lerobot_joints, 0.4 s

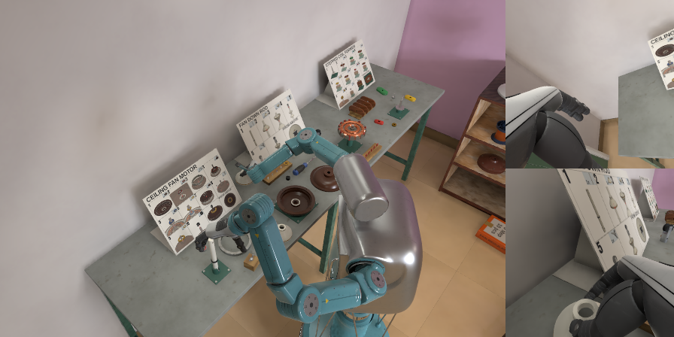R joints 91 54 -107 88 -142 89 -6, 572 -493 73, 59 -25 -77, -40 -92 -1, 16, tips 16 24 124, 15 68 125, 6 44 67. L joints 131 36 -60 71 77 -115 31, 496 276 544, 0 0 -100, -100 0 0, 96, tips 15 12 123, 21 -106 124, 4 -106 125. Torso joints 306. Base. Camera 292 901 1488, 12 -70 -70, -99 -13 -4
{"right_j1.pos": 90.7, "right_j2.pos": 53.9, "right_j3.pos": -107.4, "right_j4.pos": 87.9, "right_j5.pos": -141.6, "right_j6.pos": 89.3, "right_j7.pos": -6.5, "right_grip.pos": 17, "right_thumb_x.pos": 15.6, "right_thumb_y.pos": 24.3, "right_thumb_z.pos": 123.9, "right_index_x.pos": 14.8, "right_index_y.pos": 68.0, "right_index_z.pos": 125.0, "right_middle_x.pos": 6.3, "right_middle_y.pos": 43.5, "right_middle_z.pos": 66.5, "left_j1.pos": 130.6, "left_j2.pos": 36.1, "left_j3.pos": -59.9, "left_j4.pos": 70.8, "left_j5.pos": 77.1, "left_j6.pos": -115.1, "left_j7.pos": 31.1, "left_grip.pos": 100, "left_thumb_x.pos": 15.2, "left_thumb_y.pos": 12.0, "left_thumb_z.pos": 123.1, "left_index_x.pos": 21.2, "left_index_y.pos": -105.7, "left_index_z.pos": 124.2, "left_middle_x.pos": 4.1, "left_middle_y.pos": -106.2, "left_middle_z.pos": 125.3, "t1.pos": 306.0, "forward.pos": 0.0, "left.pos": 0.0, "turn_left.pos": 0.0}

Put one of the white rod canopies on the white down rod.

{"right_j1.pos": 91.5, "right_j2.pos": 54.3, "right_j3.pos": -107.0, "right_j4.pos": 88.6, "right_j5.pos": -141.3, "right_j6.pos": 90.2, "right_j7.pos": -7.2, "right_grip.pos": 2, "right_thumb_x.pos": 16.6, "right_thumb_y.pos": 41.3, "right_thumb_z.pos": 119.9, "right_index_x.pos": 18.0, "right_index_y.pos": 50.0, "right_index_z.pos": 120.1, "right_middle_x.pos": 6.4, "right_middle_y.pos": 44.6, "right_middle_z.pos": 62.7, "left_j1.pos": 130.6, "left_j2.pos": 36.1, "left_j3.pos": -59.9, "left_j4.pos": 70.8, "left_j5.pos": 77.1, "left_j6.pos": -115.2, "left_j7.pos": 31.1, "left_grip.pos": 100, "left_thumb_x.pos": 15.2, "left_thumb_y.pos": 12.0, "left_thumb_z.pos": 123.1, "left_index_x.pos": 21.2, "left_index_y.pos": -105.7, "left_index_z.pos": 124.2, "left_middle_x.pos": 4.1, "left_middle_y.pos": -106.2, "left_middle_z.pos": 125.3, "t1.pos": 306.0, "forward.pos": 0.1, "left.pos": 0.0, "turn_left.pos": 0.0}
